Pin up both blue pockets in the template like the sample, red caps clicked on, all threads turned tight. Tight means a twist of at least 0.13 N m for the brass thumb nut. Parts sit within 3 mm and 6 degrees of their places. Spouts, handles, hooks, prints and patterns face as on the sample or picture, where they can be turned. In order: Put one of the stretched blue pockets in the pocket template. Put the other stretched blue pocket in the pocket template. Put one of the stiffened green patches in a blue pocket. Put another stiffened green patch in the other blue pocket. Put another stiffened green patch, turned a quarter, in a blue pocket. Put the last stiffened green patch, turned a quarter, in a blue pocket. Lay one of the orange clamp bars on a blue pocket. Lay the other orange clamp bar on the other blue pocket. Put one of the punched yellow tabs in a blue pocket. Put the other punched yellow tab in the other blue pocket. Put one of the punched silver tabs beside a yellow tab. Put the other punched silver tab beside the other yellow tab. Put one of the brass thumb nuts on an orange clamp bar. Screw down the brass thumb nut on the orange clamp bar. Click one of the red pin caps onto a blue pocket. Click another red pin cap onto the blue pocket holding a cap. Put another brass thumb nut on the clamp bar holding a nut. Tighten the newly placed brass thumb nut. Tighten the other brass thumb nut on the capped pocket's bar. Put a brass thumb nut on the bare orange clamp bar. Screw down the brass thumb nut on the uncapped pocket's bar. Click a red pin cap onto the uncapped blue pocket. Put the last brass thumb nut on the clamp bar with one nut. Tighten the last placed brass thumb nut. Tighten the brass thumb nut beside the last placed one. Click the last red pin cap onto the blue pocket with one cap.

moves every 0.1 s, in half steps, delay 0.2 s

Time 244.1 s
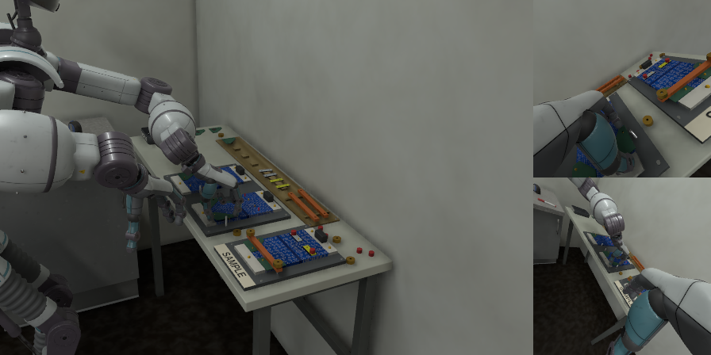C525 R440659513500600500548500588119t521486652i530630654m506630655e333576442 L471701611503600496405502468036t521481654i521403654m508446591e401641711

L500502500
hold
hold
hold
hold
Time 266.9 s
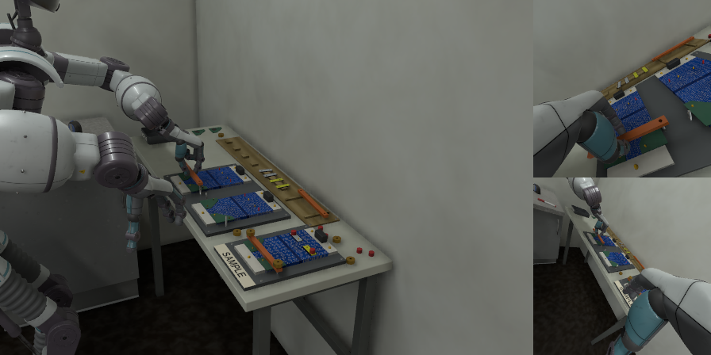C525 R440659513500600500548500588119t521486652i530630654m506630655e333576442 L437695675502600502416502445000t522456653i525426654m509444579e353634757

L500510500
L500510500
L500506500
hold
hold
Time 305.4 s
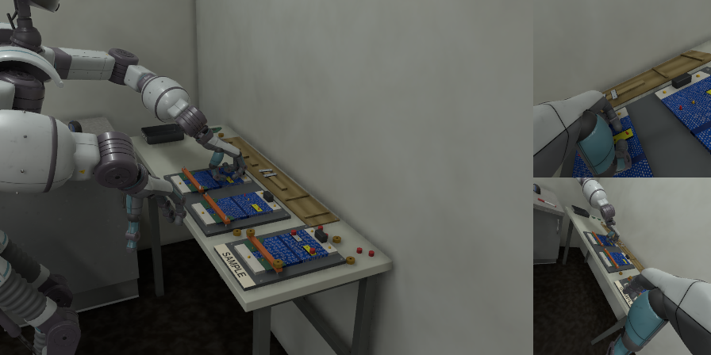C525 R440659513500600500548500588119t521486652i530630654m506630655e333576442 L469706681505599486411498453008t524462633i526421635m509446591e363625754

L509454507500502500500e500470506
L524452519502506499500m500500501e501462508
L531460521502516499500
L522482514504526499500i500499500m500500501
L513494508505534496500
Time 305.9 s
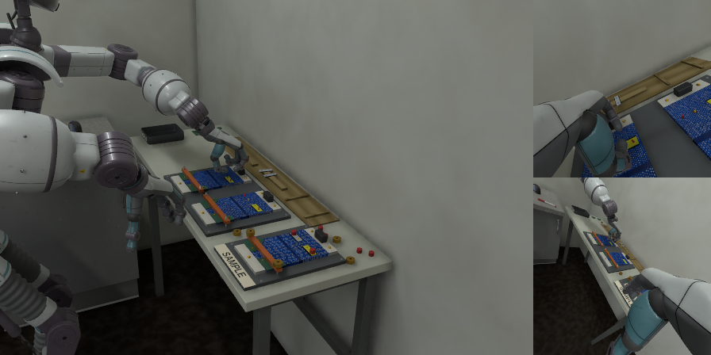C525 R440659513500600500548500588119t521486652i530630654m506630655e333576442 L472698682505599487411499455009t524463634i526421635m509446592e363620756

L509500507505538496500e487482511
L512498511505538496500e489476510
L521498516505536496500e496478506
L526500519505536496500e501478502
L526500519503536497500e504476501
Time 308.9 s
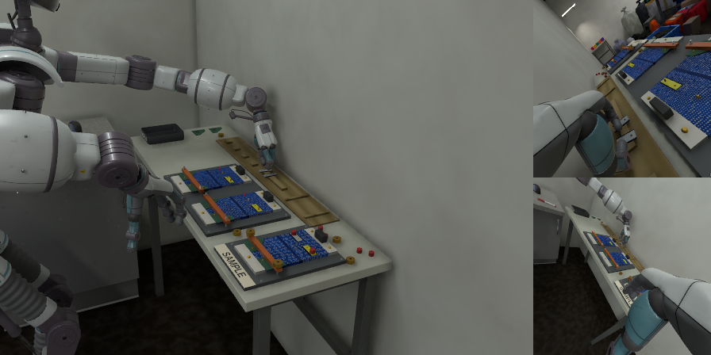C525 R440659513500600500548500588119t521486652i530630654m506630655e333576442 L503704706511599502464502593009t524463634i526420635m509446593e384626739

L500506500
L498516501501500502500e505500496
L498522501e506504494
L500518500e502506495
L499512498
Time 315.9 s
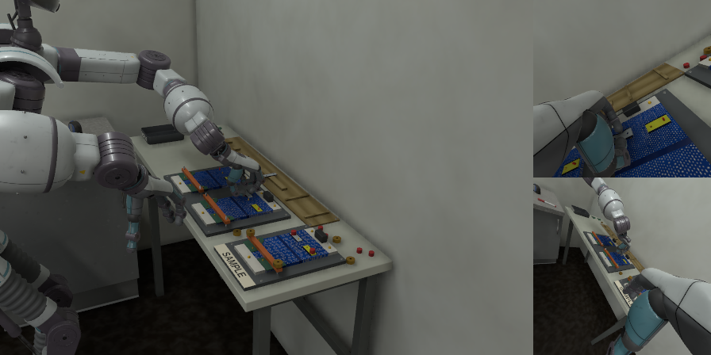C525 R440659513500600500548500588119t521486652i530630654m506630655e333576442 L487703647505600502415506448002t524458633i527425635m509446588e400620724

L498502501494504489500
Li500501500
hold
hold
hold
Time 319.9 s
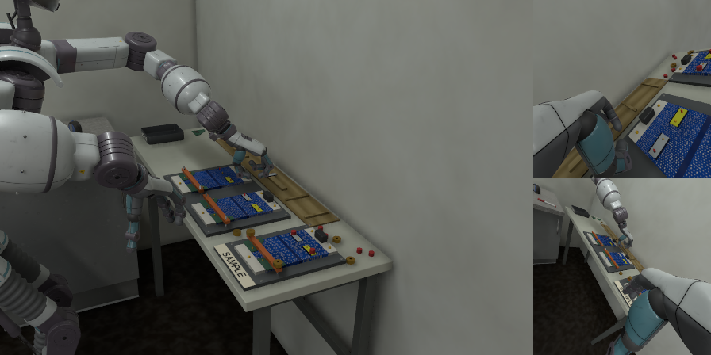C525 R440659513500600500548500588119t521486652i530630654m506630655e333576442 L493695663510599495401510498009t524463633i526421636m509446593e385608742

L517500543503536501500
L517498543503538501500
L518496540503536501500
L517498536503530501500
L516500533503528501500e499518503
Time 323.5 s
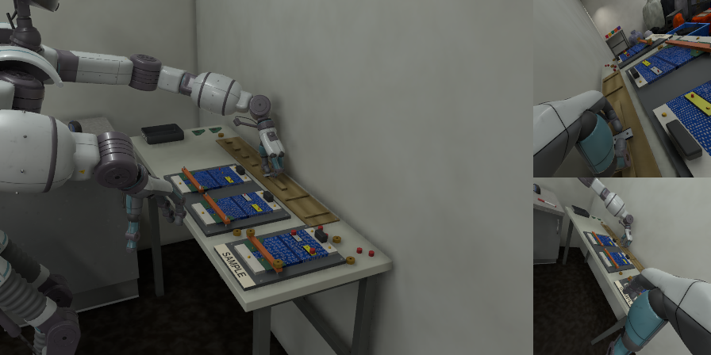C525 R440659513500600500548500588119t521486652i530630654m506630655e333576442 L507708696501600498447502585004t524460633i527425634m509446590e390625734

Lm500500496
Lm500500496
L500498500i500502500
Lm500499498
hold
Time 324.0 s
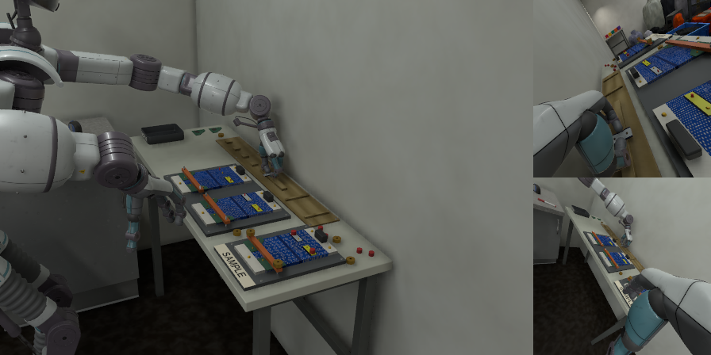C525 R440659513500600500548500588119t521486652i530630654m506630655e333576442 L507708696501600498447502585003t524459632i527425634m509446584e390625734

Lt500498500
hold
Li500502500
hold
L500488500i500501500m500500501
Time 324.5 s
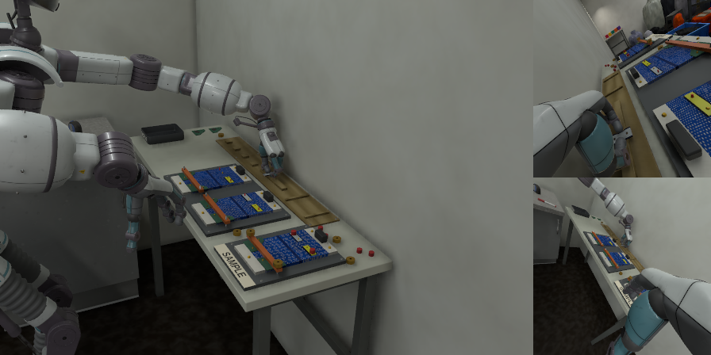C525 R440659513500600500548500588119t521486652i530630654m506630655e333576442 L507708696501600498447502585002t524458633i527426635m509445583e389625734

L500470500m500500502e497476510
L488450502m500501504
L465442502500498500500m500501504
L459450504500488500500t501500500m500500504
L472474504498474501500
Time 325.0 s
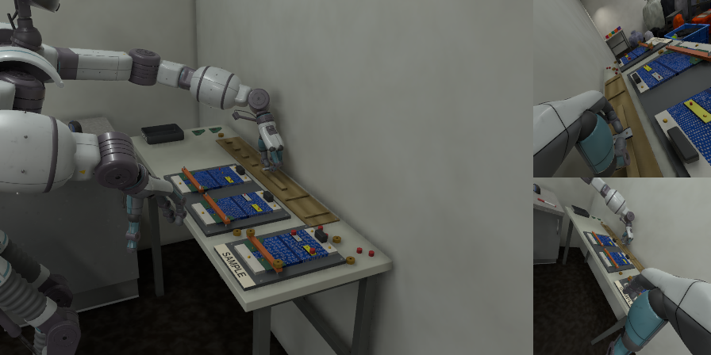C525 R440659513500600500548500588119t521486652i530630654m506630655e333576442 L505701696501600499447502585002t524458633i527426635m509446586e388621737

L483494500498466501500m500500502e469468532
L485502499498464501500m500500502e472464529
L482498502498462501500e471458527
L472500504497462499500e469452528
L463498504497464499500i500499500m500500501e471442525
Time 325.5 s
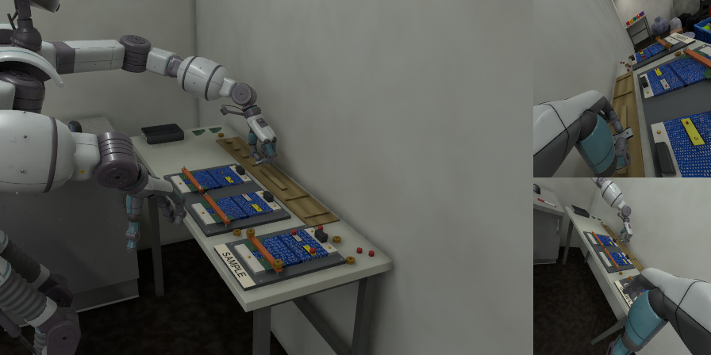C525 R440659513500600500548500588119t521486652i530630654m506630655e333576442 L498696697501600498426502567002t525459633i527426635m509446590e378611747

L459502504498464501500
L463498503498462501500t499500500
L464502500498464501500i500501500e474464516
L465500502498464501500e469496520
L463502504498462501500e464514523
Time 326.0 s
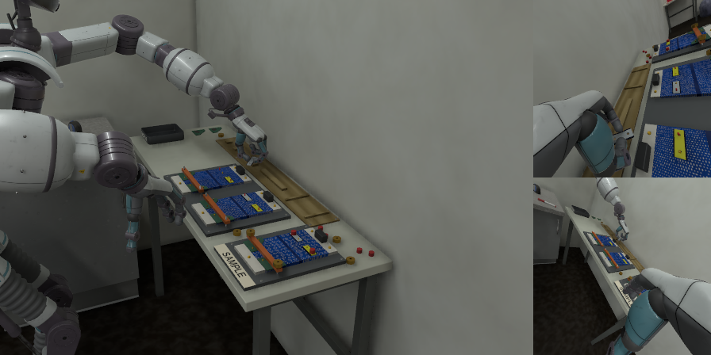C525 R440659513500600500548500588119t521486652i530630654m506630655e333576442 L488695697503600497408504538003t524459633i527425635m509446591e371595753

L463500504498462501500t500499500
L460502501498462501500
L463498503497462499500
L463500503498462501500
L463500503498462501500
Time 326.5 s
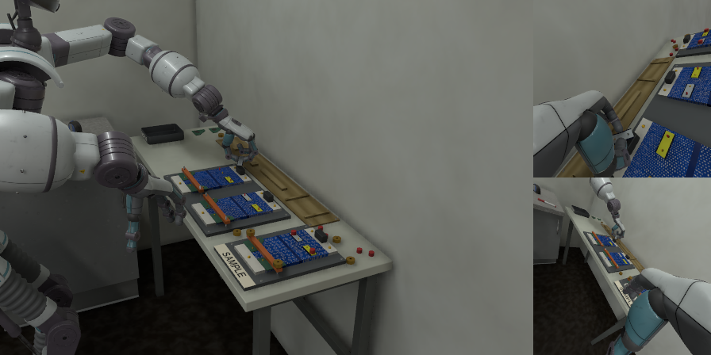C525 R440659513500600500548500588119t521486652i530630654m506630655e333576442 L478695698504600496400504504003t524459633i527425636m509446591e362598758

L463500503500462500500e482514509
L462502501500462500500
L464502500498464501500
L470504500499464503500
L484500502499466503500e513508493
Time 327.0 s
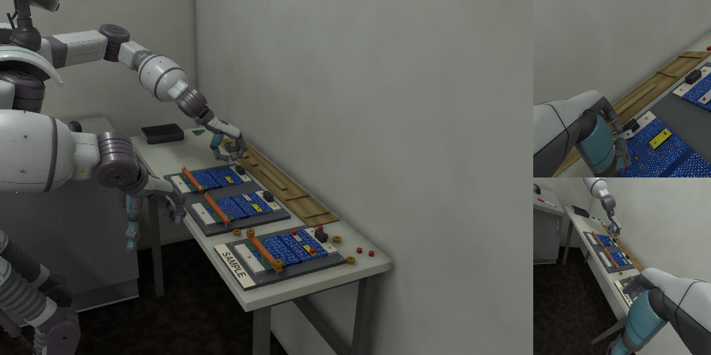C525 R440659513500600500548500588119t521486652i530630654m506630655e333576442 L468695698506600496405504469003t524459633i527425636m509446591e356605761

L485508499501472502500e514508493
L477520502501484502500e503512497
L475530500500494500500e492516503
L485534501500498500500
L494532500
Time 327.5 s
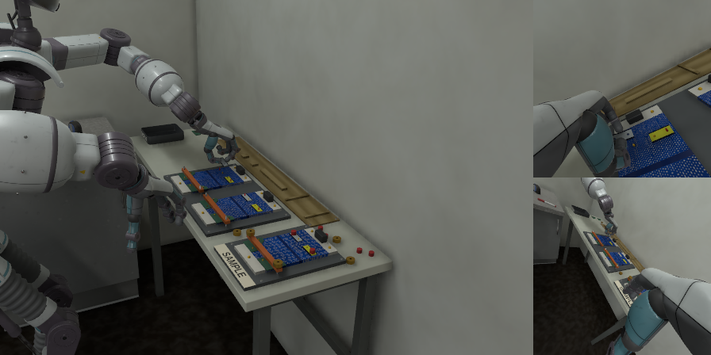C525 R440659513500600500548500588119t521486652i530630654m506630655e333576442 L462698698506600496415503447003t524459633i527425636m509446591e356608761

L500516500
hold
hold
L500500500
L500500500497502499500
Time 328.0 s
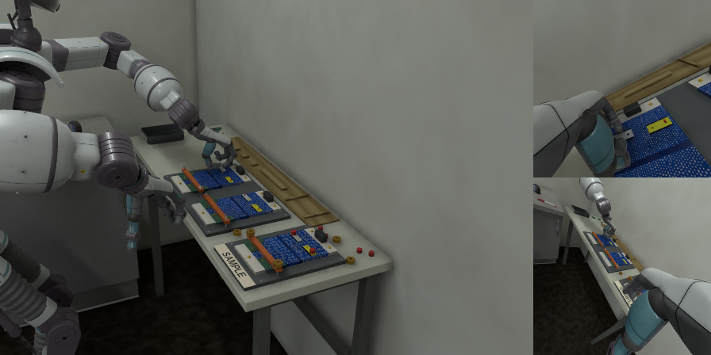C525 R440659513500600500548500588119t521486652i530630654m506630655e333576442 L461703698506600496415503447003t524459633i527425636m509446591e355612761

L501500502493502498500
L499500503487504494500
L499502503480506492500
L499502503475508490500e455510516
L499500504475508490500
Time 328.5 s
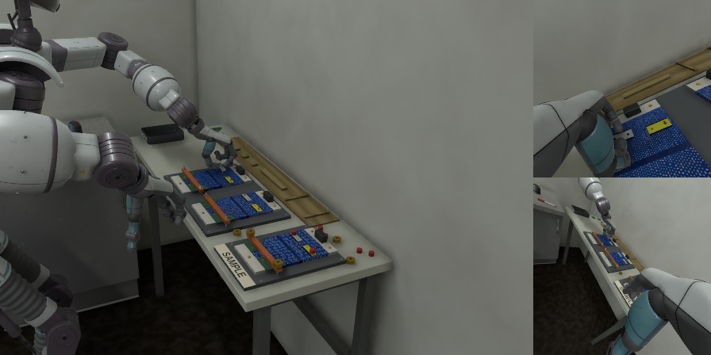C525 R440659513500600500548500588119t521486652i530630654m506630655e333576442 L461703698508599489414502449003t524459633i527425636m509446591e352612762

L499500503478506491500
L498502501485504493500
L500502500490502495500
hold
hold
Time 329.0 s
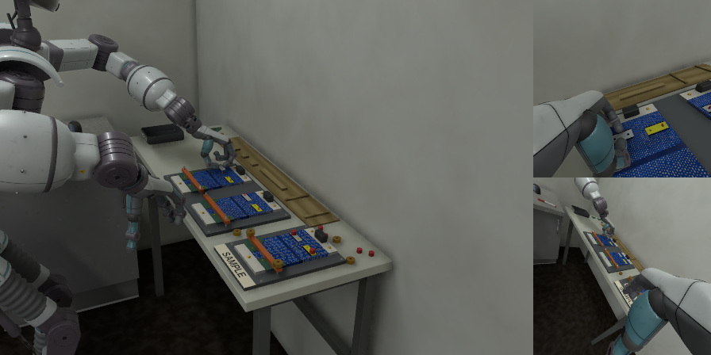C525 R440659513500600500548500588119t521486652i530630654m506630655e333576442 L461703698515595471411500453003t524459633i527425636m509446591e342615766

L500502500
L501504502501500502500
L501506502
L500506500
L499506498
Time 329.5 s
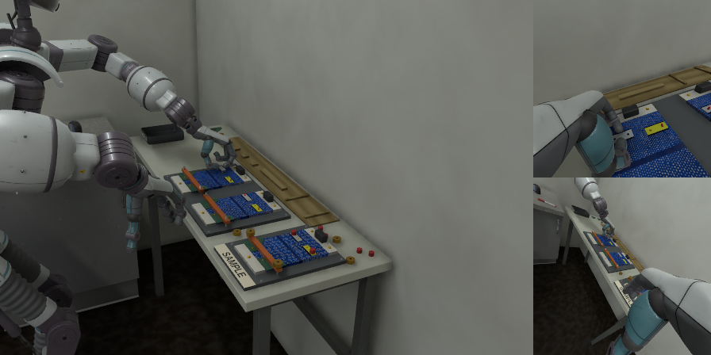C525 R440659513500600500548500588119t521486652i530630654m506630655e333576442 L461703698514594470411499454003t524459633i527425636m509446591e341616766

L500506500
L500510500
L500512500
L500508500
hold
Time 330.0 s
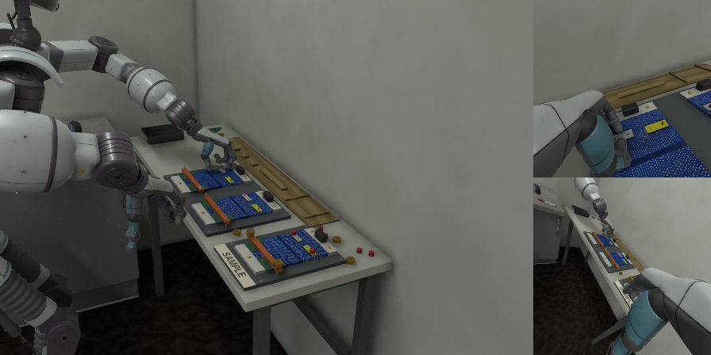C525 R440659513500600500548500588119t521486652i530630654m506630655e333576442 L461706698514594470411499454003t524459633i527425636m509446591e341617766

L500502500
hold
hold
hold
Lt500501500i500499500
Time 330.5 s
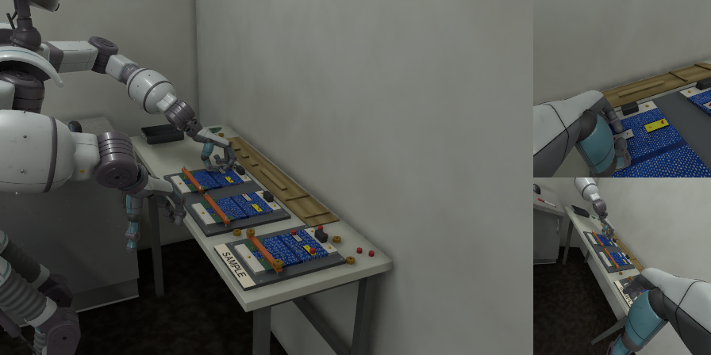C525 R440659513500600500548500588119t521486652i530630654m506630655e333576442 L461706698514594470411499454003t524459633i527425636m509446591e341617766

hold
Lt500502500i500499500
Lt500502500i500498500
Lt500504500i500496500
Lt500505501i499496500
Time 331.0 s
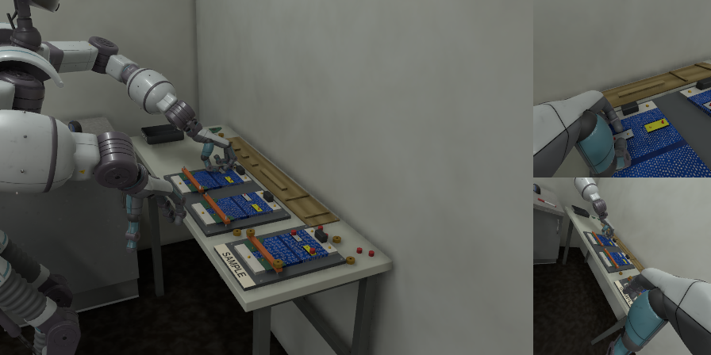C525 R440659513500600500548500588119t521486652i530630654m506630655e333576442 L461706698514594470411499454004t524460633i527425636m509446591e341617766

Li499497500
Li499498500
L500498500
L500482500i500501500e501484502
L499462504i500501500e494472506
L499450526500502500500t500499500m500500501e479462512
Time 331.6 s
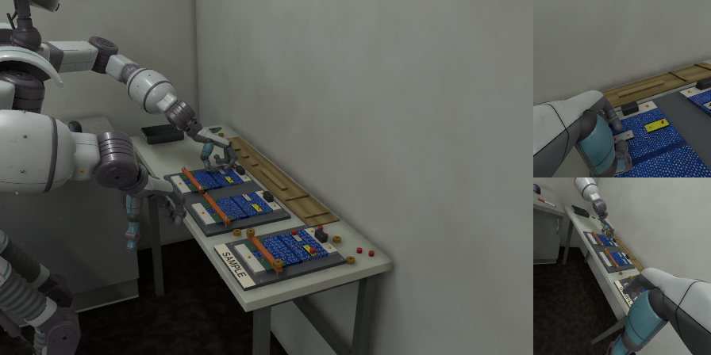C525 R440659513500600500548500588119t521486652i530630654m506630655e333576442 L461706698514594470411499454011t524464633i526420635m509446591e341617766

L495452551500506500500t500501500i500498500e467460514
L495466565504514501500t500504500i499494500m500500502e463460515
L495488570508522499500e468466511
L496498580510526499500e469468509
L497498592510526499500e469464509
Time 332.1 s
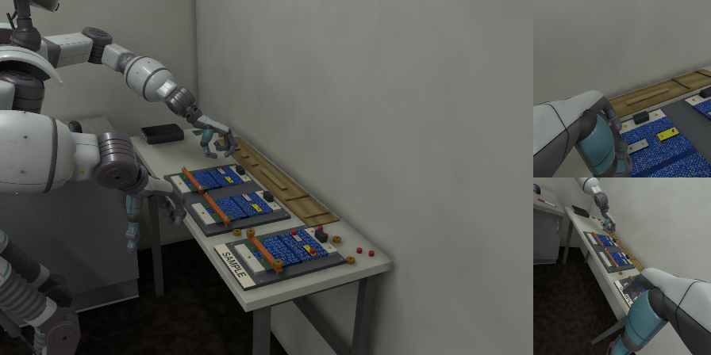C525 R440659513500600500548500588119t521486652i530630654m506630655e333576442 L460696707513595471409500458013t524466634i526418635m509446592e336608768

L494500598510524499500e473462507
L492500598510524499500
L493496600510524499500
L494498598511524500500
L495498595511522500500
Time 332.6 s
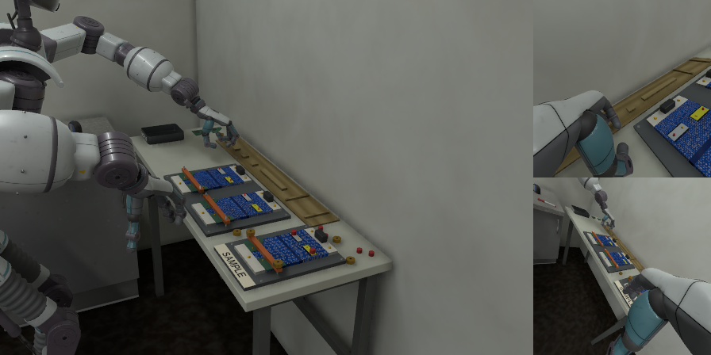C525 R440659513500600500548500588119t521486652i530630654m506630655e333576442 L458695731508597478402504481018t524468634i525415635m509446593e328599770

L495500593510522499500e476526504
L491502594508524499500e476544504
L492502596508526499500
L493500596510524499500
L493500596512524498500
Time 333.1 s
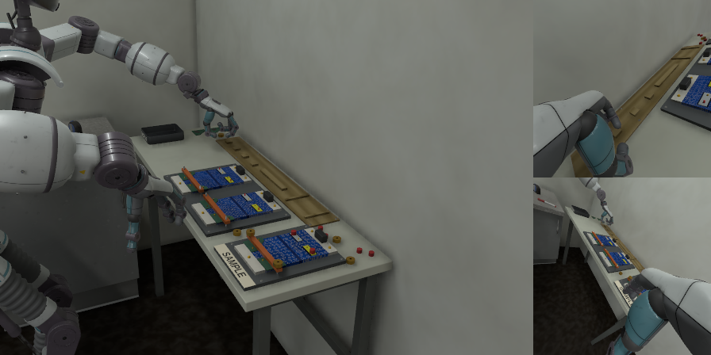C525 R440659513500600500548500588119t521486652i530630654m506630655e333576442 L456695757505599485400505502018t524468634i525415635m509446593e323601771

L493500596510524499500e511524496
L493500594510524499500e520520495
L495498587512524498500e526520495
L495504576511524500500e529520492
L498504560508520499500e533516492
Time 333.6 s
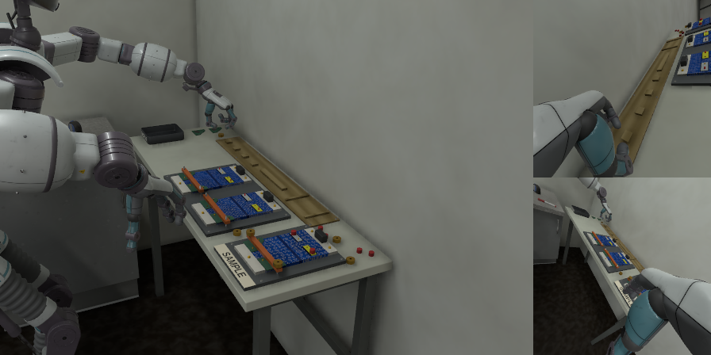C525 R440659513500600500548500588119t521486652i530630654m506630655e333576442 L454695784504600493403505525018t524468634i525415635m509446593e324609771

L497510546506514500500
L499522534
L497540527
L499544515
L500538506
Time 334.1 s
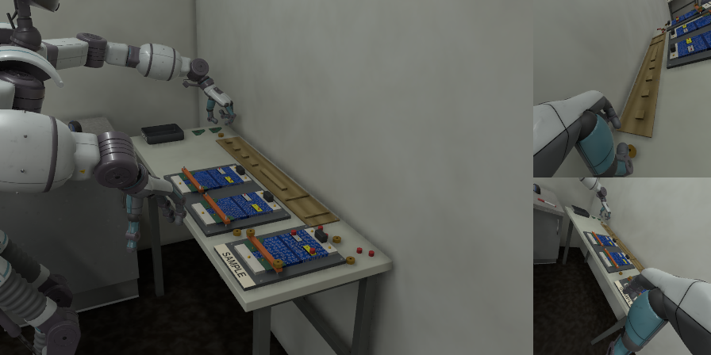C525 R440659513500600500548500588119t521486652i530630654m506630655e333576442 L452697800504600499409504540018t524468634i525415635m509446593e332614769

L501522502
L500508500
hold
L499500498
L500502500
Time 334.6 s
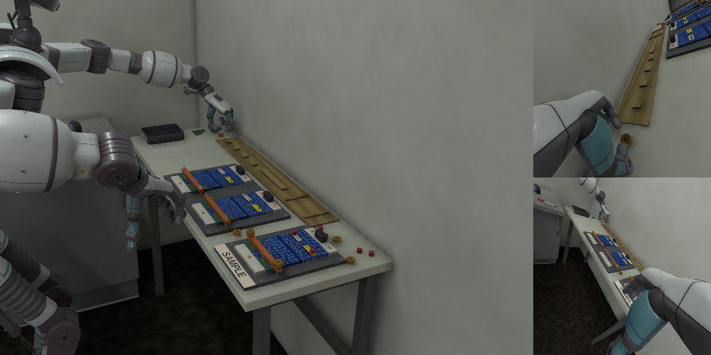C525 R440659513500600500548500588119t521486652i530630654m506630655e333576442 L452705802503600499408504540018t524468634i525415635m509446593e334619767

L500512500
L499524498502500499500
L499526498
L499518498e506504500
L500510500
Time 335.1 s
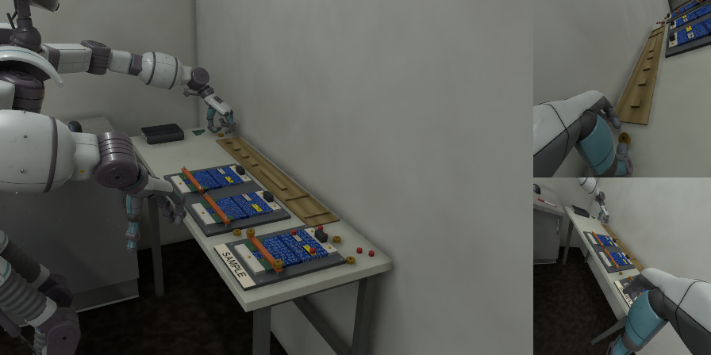C525 R440659513500600500548500588119t521486652i530630654m506630655e333576442 L452708802503600500408503540018t524468634i525415635m509446593e334620767

hold
hold
Lt500498500i500502500
Lt500495500i501505500
Lt500491500i501508500
Lt500490500i501510500
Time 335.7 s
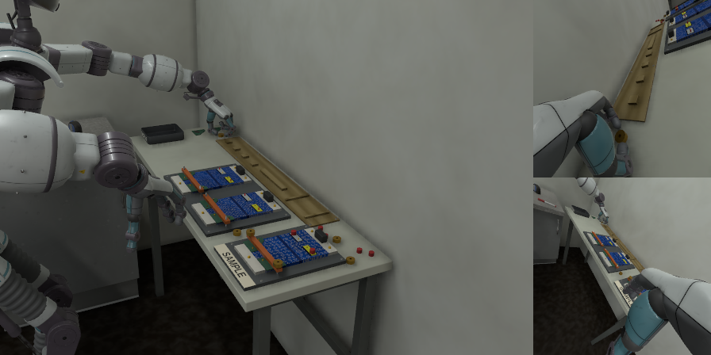C525 R440659513500600500548500588119t521486652i530630654m506630655e333576442 L452710802504600500408503540017t524468634i525415635m509446593e335621767

Lt500498500i500502500
Lt500503498i500502498m500500499
Lt501499496i501505496m500500496
Lt501495496i501508496
Li501506497m500500496
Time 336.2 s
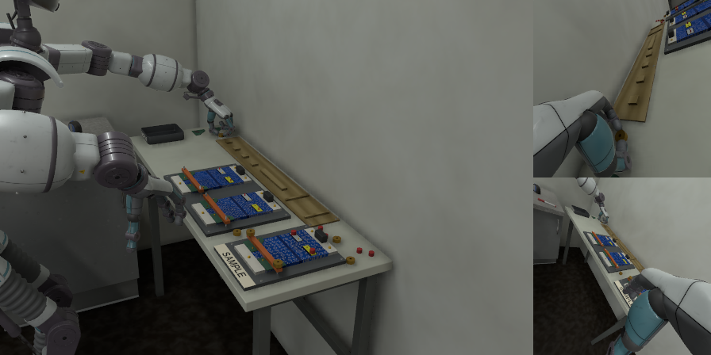C525 R440659513500600500548500588119t521486652i530630654m506630655e333576442 L452710802504600500408503540010t524463634i526421636m509446593e335621767

Lt500492498i501507498m500500496
Lt500495499i500505499m500500496
Lt500497500i500503500m500500496
Lm500500496
L500498500m500500496
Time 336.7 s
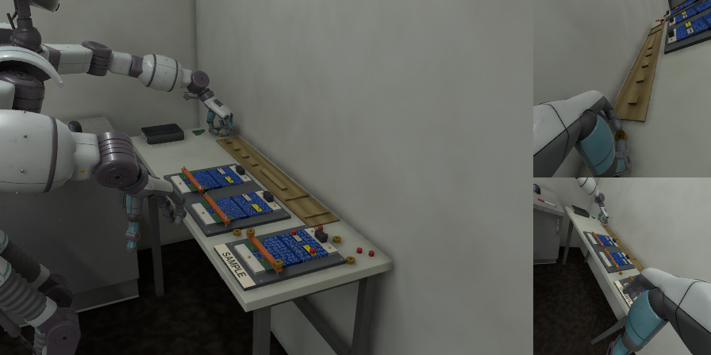C525 R440659513500600500548500588119t521486652i530630654m506630655e333576442 L452710802504600500408503540008t524463633i526423635m509446586e335621767

L500482500
L499460498m500499498
L497434486
L492420471i501504498m500499499e461452516
L487432452500496500500t501496498i501505498e451450517
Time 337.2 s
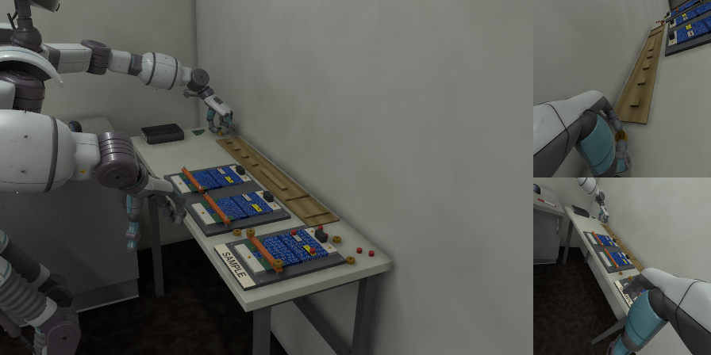C525 R440659513500600500548500588119t521486652i530630654m506630655e333576442 L452707802504600500408504540009t524464633i526423636m509445581e334619768

L484456438498488501500t501495498m500500499e443458514
L483482440498478501500t501494497i501506497
L486492450500470500500t501493497
L485500440500468500500i501507496
L483498423500470500500i501507497
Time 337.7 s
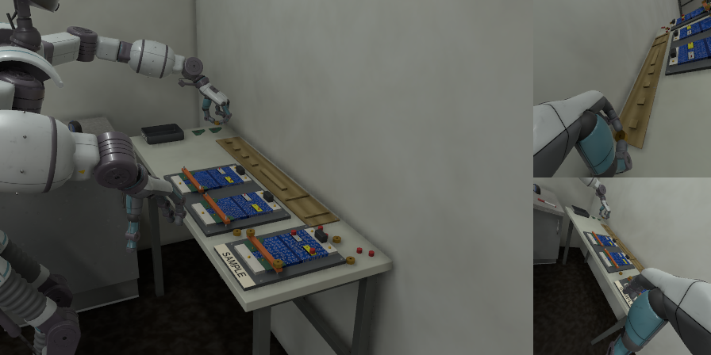C525 R440659512500600500548500588119t521486652i530630654m506630655e333576442 L449692789504600500405503531009t524464633i526423635m509445579e321608771

L480498414500472500500t500492498i501508497
L478498414497472499500
L478502414498472501500e471506502
L477504411498470501500e475530500
L477502404500468500500e483532500
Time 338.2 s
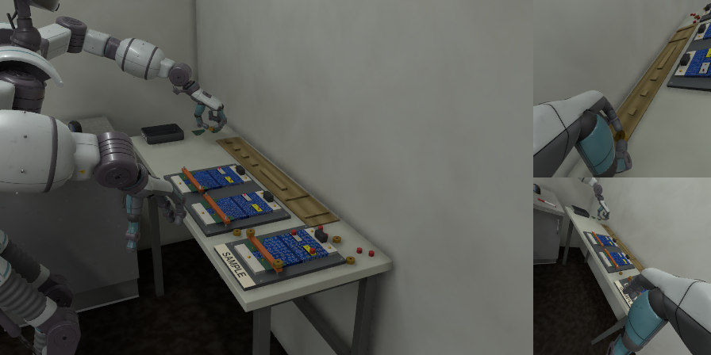C525 R440659513500600500548500588119t521486652i530630654m506630655e333576442 L445692769504600502400504504008t524463633i526423635m509445579e311600773

L478498402500466500500e496522499
L479500399500466500500e508520499
L479500399500466500500e523518498
L477500400500466500500e537520496
L478502402500468500500e549518495
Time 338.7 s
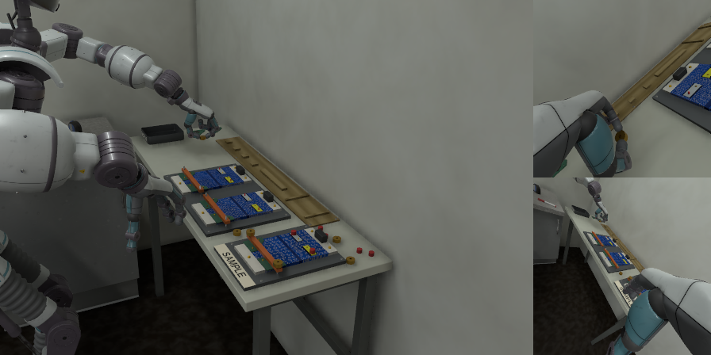C525 R440659513500600500548500588119t521486652i530630654m506630655e333576442 L439692743503600502403504475008t524463633i526423635m509445579e308606772

L477502400500468500500e563520493
L475502399501468502500e576524488
L477500400501468502500e589526481
L477502400501468502500e599532474
L480504407501470502500e599534469
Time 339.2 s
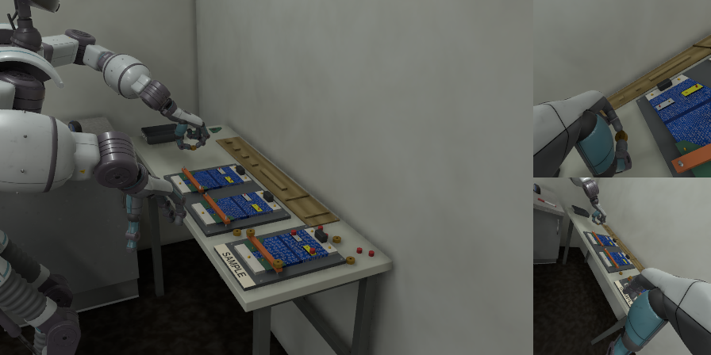C525 R440659513500600500548500588119t521486652i530630654m506630655e333576442 L432692716504600503416505447008t524463633i526423635m509445579e321612771

L485510433501478502500e577528473
L490520461501486504500e552522479
L496530482e530520487
L498532494e513516493
L497522499
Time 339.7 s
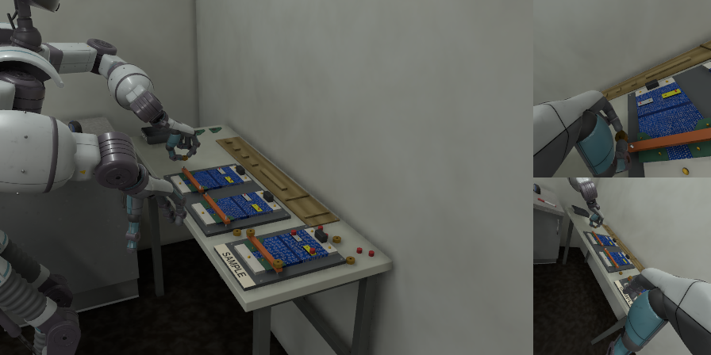C525 R440659513500600500548500588119t521486652i530630654m506630655e333576442 L428694696503600504430505429008t524463633i526423635m509445579e341620765

hold
L500500500
hold
hold
L500500500500498500500
L500502500
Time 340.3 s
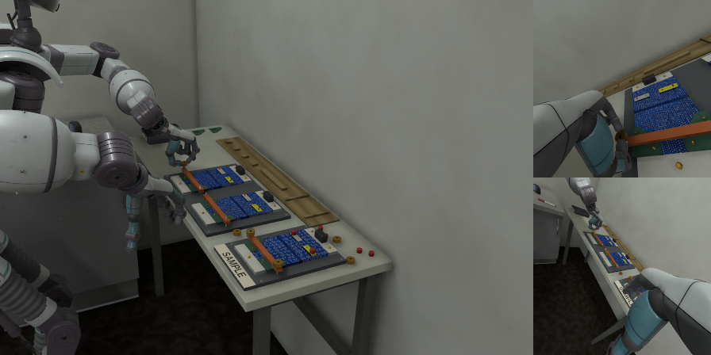C525 R440659513500600500548500588119t521486652i530630654m506630655e333576442 L428698695502600504430504428008t524463633i526423635m509445579e343622765

L499506498
L499508498
L500512500
L501512502500504500500
L501508502500518500500
